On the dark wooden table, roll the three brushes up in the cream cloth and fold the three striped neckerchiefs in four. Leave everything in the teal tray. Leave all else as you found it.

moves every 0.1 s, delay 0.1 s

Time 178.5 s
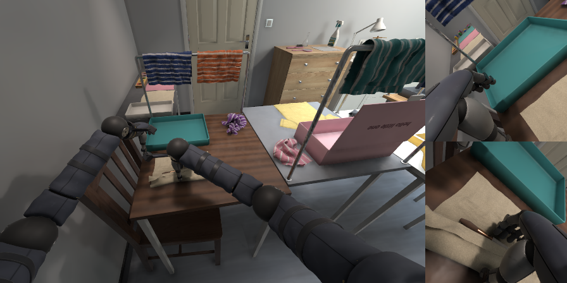C540 R464641366502600490478510597061t515509624i521585625m504584625r487585622l472587609e538603307 L430617387501598518499518402096t515513623i521394624m504393625r487393622l472395602e402597283 E491540

R501500498500500500500t500503500i500496500m500497500r500497500l500498500
R501500497t500503500m500499500r500495500l500495500
R501500497t500506500i500496500m500498500r500496500
R501500497499500500500t500504500i500496500m500495500r500497500l500497500
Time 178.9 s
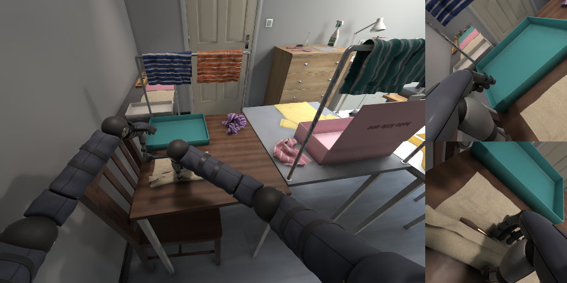C540 R464641365502600491478509597053t515513624i521581625m504582625r488579622l472581610e539604307 L430617387501598518499518402096t515513623i521394624m504393625r487393622l472395602e402597283 E491540

R501500497t500499500i500499500m499500500r500497500l500498500
R500500498t500504500i500497500m500498500r500497500l500497500
Rt500507499i500496500m500499500r500497500l500496500
Rr500498500
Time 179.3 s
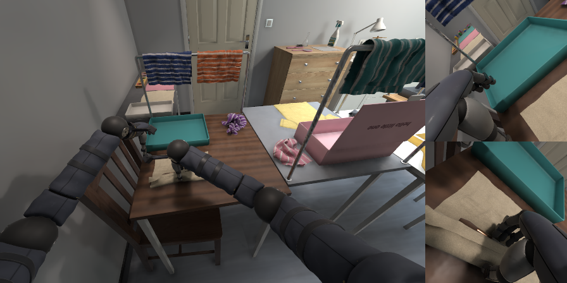C540 R464641364502600490478510597047t515517624i521578625m504580625r488575622l472577610e539604307 L430617387501598518499518402096t515513623i521394624m504393625r487393622l472395602e402597283 E491540

Rt500507499i500496500m500498500r500498500
Rt500498500i501499500m500498500r500503500l500504500
Rm500498500r500504500
Rm500498500
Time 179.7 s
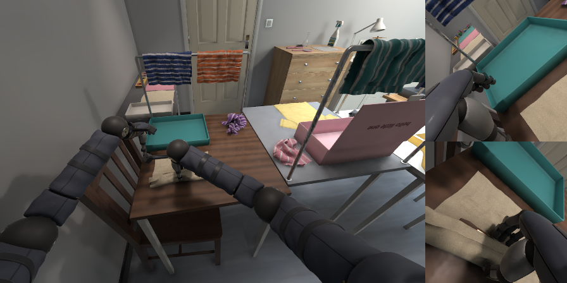C540 R464641364502600490478510597045t515518624i521577625m504578625r487576622l472577610e539604307 L430617387501598518499518402096t515513623i521394624m504393625r487393622l472395602e402597283 E491540

Rt500499500i500499500r500501500
Rm500498500
hold
Rt500501500
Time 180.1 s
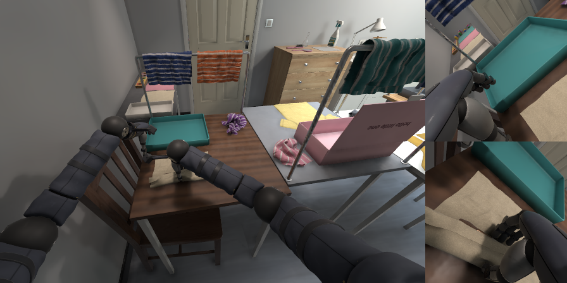C540 R464641364502600490478510597046t515516624i521577625m504576625r487578622l472579610e539604307 L430617387501598518499518402096t515513623i521394624m504393625r487393622l472395602e402597283 E491540

hold
Rm499500500
hold
hold
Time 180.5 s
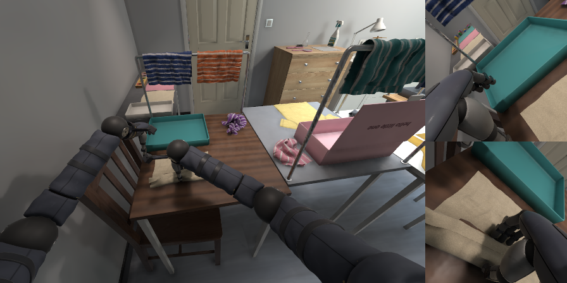C540 R464641364502600490478510597046t515516624i521577625m504576625r487578622l472579610e539604307 L430617387501598518499518402096t515513623i521394624m504393625r487393622l472395602e402597283 E491540

hold
hold
Ri499499500
Rt501501500m501500500
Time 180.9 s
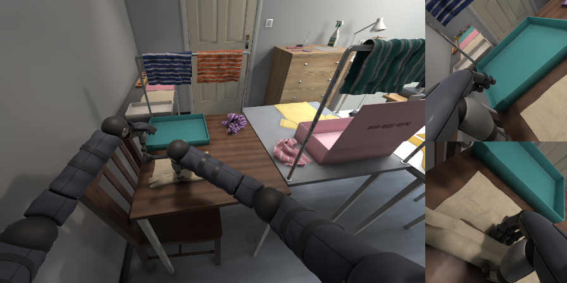C540 R464641364502600490478510597046t515516624i521577625m503576625r487578622l472579610e539604307 L430617387501598518499518402096t515513623i521394624m504393625r487393622l472395602e402597283 E491540

hold
Rt501502500
hold
hold
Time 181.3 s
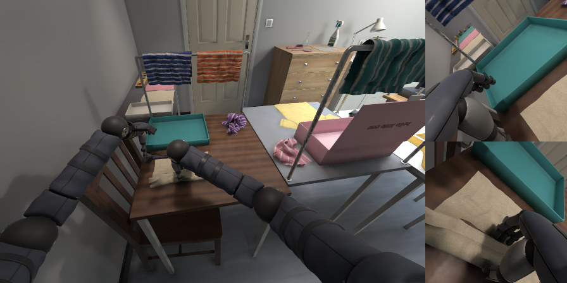C540 R464641364502600490478510597045t515517624i520577625m504577625r487578622l472579610e539604307 L430617387501598518499518402096t515513623i521394624m504393625r487393622l472395602e402597283 E491540

Ri501500500
Rt500501500
hold
Rt500501501
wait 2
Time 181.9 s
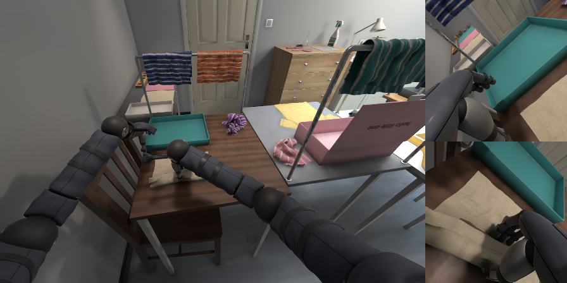C540 R464641364502600490478510597045t515517624i521577625m504577625r487578622l472579610e539604307 L430617387501598518499518402096t515513623i521394624m504393625r487393622l472395602e402597283 E491540

Rt499502500
hold
hold
Rt500501499
Rm499500500
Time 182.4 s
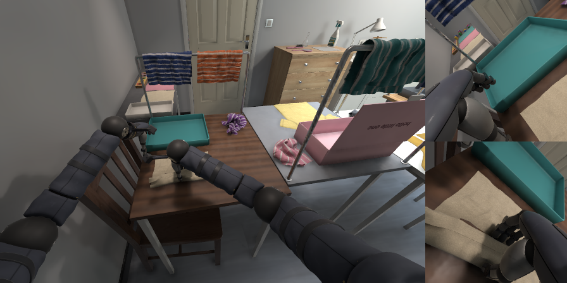C540 R464641364502600490478510597045t515517625i521577625m504577625r487578622l472579610e539604307 L430617387501598518499518402096t515513623i521394624m504393625r487393622l472395602e402597283 E491540

hold
hold
R501501498501502500500i499499500
R502501496502503500500t500502500r500496500l501497500
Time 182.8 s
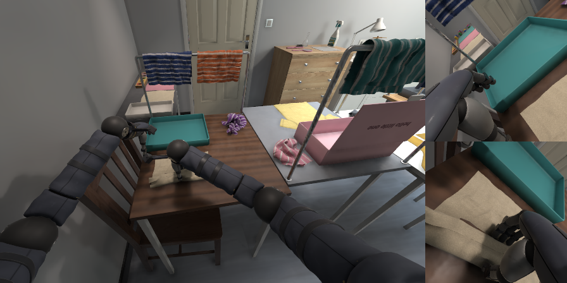C540 R464641364502600490478510597046t515517624i521577625m503577625r487578622l472579610e539604307 L430617387501598518499518402096t515513623i521394624m504393625r487393622l472395602e402597283 E491540

R502502495502504500500t500506500i500497500m501498500r500494500l501494500
R502502495501504500500t501507499
R502502496500505500500t501507499i500496499m501497499r500499500
R502502497500505500500t501507499i500495499r500498500
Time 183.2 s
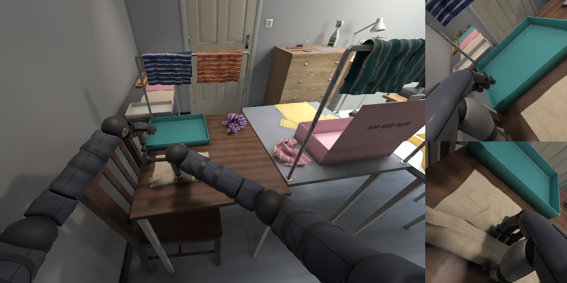C540 R465641363501600493484507598044t515518624i521577626m504577625r487574622l473574610e540606306 L430617387501598518499518402096t515513623i521394624m504393625r487393622l472395602e402597283 E491540

Rt500507499l500499500
hold
R500502499
hold
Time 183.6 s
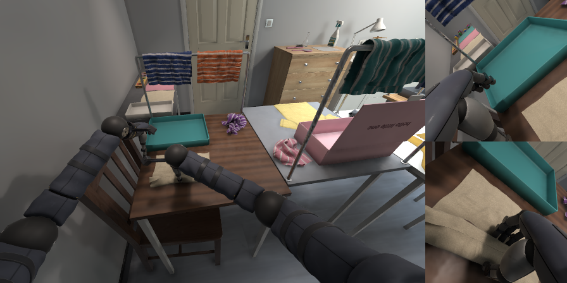C540 R465641362501600493488507599043t515519624i521576625m504576625r487573622l473573610e540607305 L430617387501598518499518402096t515513623i521394624m504393625r487393622l472395602e402597283 E491540

hold
hold
hold
hold
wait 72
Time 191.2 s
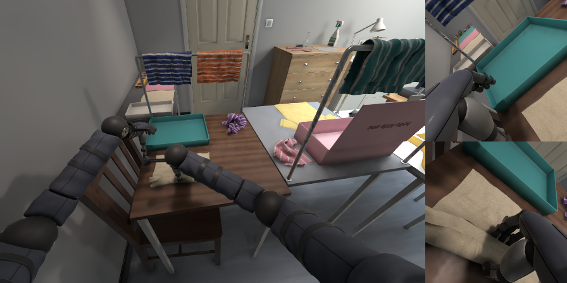C540 R465641362501600493488507599043t515519624i521576625m504576625r487573622l473573610e540607305 L430617387501598518499518402096t515513623i521394624m504393625r487393622l472395602e402597283 E491540

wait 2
R500501500500500500500 Lt500497501i500503501m500503500r500503500l500502501
Rt500505499i500497500m500499500r500499500l500501500 Lt500494501i500506501m500505500r500504500l500503502
R500500501501500500500t500501500i500501500m500501500r500503500l500505500 Lt500491503i499506502m500502501r500505500l500504502
Rt500496500i500503500m500503500r500506500l500509500 Lt500483503i499509502m500503501r500506500l500505503
R500499501502500501500t500492500i500506500m500506500r500510500l500509500 Lt500497500i500502500l500503502
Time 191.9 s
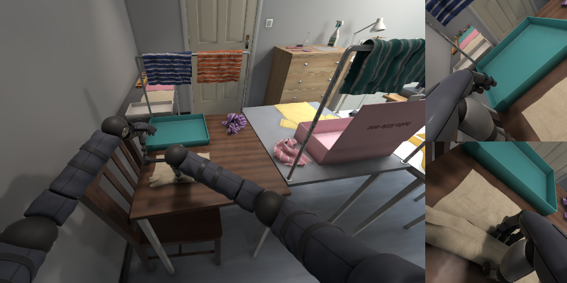C540 R465641362501600494488506599043t515519624i521577625m504577625r487574622l473574610e540607305 L430617387501598518499518402094t515507624i521399625m504397625r487397622l472398604e402597283 E491540

R500498502502500501500t500493500i500504500m500504500r500505500 Lt500488501i500507501m500505500r500505500l500504502
R500498502502500500500t500492500i500506500m500506500r500507500l500504500 Lt500505499i500498499m500502500l500501501
R500497502502500500500t500496500l500504500 Lt500501499i500502499m500504500r500505500l500504502
R500493502502499500500l500504500 Lm500504500
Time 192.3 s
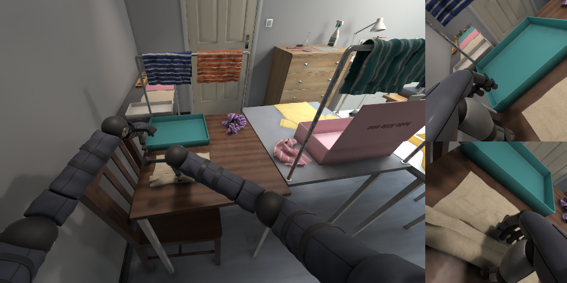C540 R465641363500600497488503599057t515511624i521582625m504582625r487582622l473584610e540607305 L430617387501598518499518402079t515496626i521405626m504401626r487403622l472404606e402597283 E491540

R501489503502498500500t500499500 Li500503500m500508500r500505500
R501487502502497501500 Lt500497500i500505500m500504500r500504500l501503501
R504487504501496501500t500502500i500499500r500498500l500498500 Lt500496500m500504500r500505500l501504502
R514491513500495500500t500502500m500499500l500501499 L502501501499500500500i500504500m500505500r500505500
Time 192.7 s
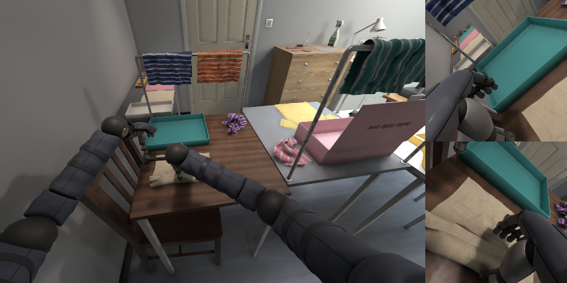C540 R466637364500600500485500599062t515508624i521585625m504585625r487586622l472588610e541606306 L430617387501598518499518402077t515499625i521407626m504407626r488409622l472407608e402597283 E491540

R524495523499493500500t500503500i500497500m500497500r500497500l500499499 L504503501498501501500t500493500i500504500m500509500r500505500l500507501
R530498528499492500500t500505500i500497500m500499500l500498500 L505504502497502501500t500497500i500504500m500505500r500505500l500504500
R531498529499491500500t500503500i500497500m500497500r500497500l500497500e524490509 L505504502t500493500i500508500m500505500r500505500
R530498528500491500500t500503500m500499500l500497500e523489509 L505504501498501500500t500497500i500504500m500505500r500505500l499498499
